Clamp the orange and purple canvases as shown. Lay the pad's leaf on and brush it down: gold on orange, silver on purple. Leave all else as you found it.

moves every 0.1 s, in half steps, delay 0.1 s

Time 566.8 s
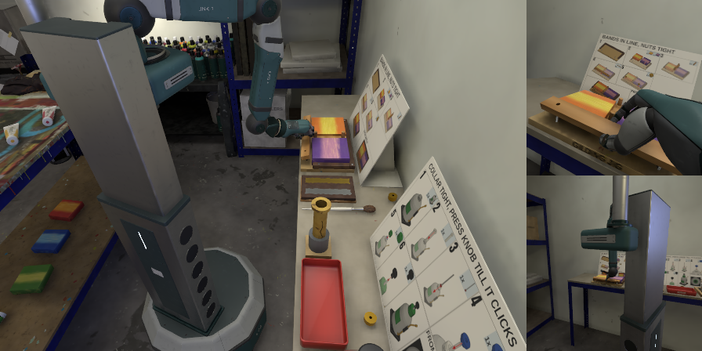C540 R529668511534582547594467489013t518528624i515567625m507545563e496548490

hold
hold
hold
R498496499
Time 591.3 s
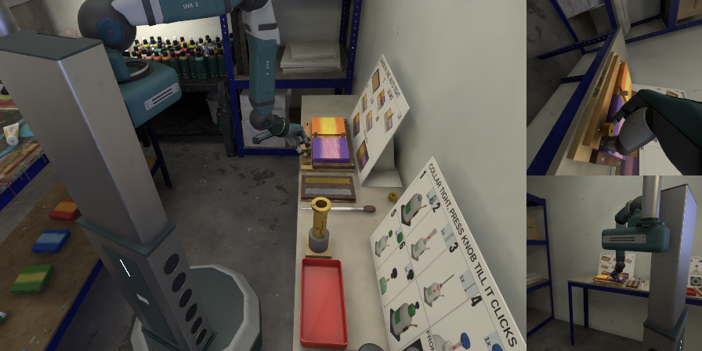C540 R527668487553581475546497589013t514526624i515564625m507545563e488535472

Rt501494500i500507500m500500502
Rt501497500i500505500m499500506
Rt501500500
Rm500500506
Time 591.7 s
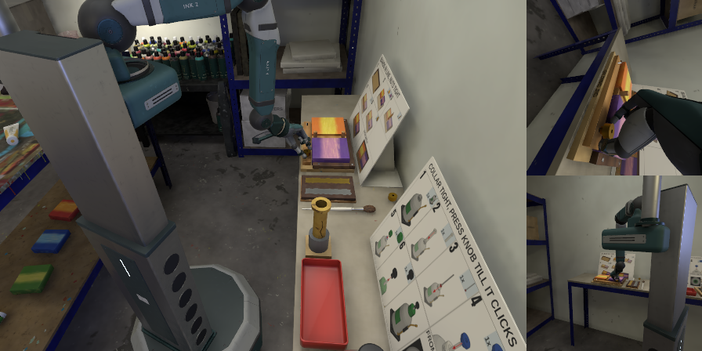C540 R527668487553581476546497589021t515521624i515571625m506544567e488535472

Rm500500502
Rm500500502
Rm500500502
hold
R500498500m500500502
R500482500m500500502
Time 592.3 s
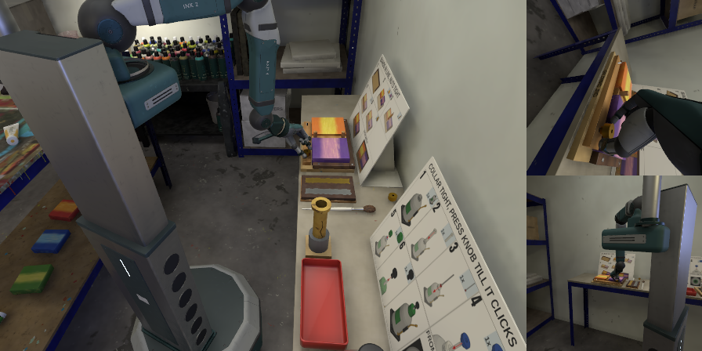C540 R527668487553581476546497589020t515522624i515571625m506544572e488535472

R501466498502502501500t500494500i500506500
R505460497509510502500t500487500i500513500m500499501
R511466493517518504500
R515472492523524506500
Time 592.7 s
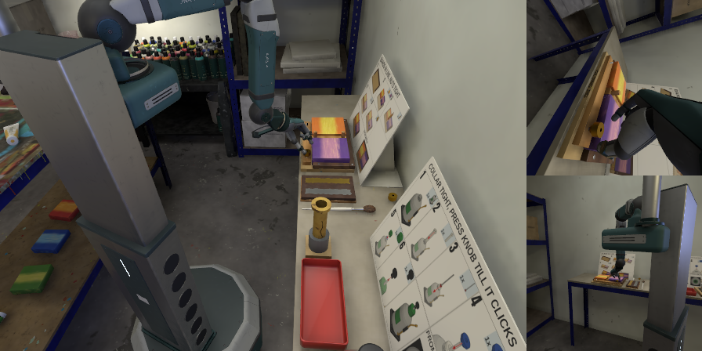C540 R527662486551583477550493586032t515514625i515580625m506544574e488530472

R516476490525526508500
R516480490528526507500
R516484490528526507500
R516490490528526507500
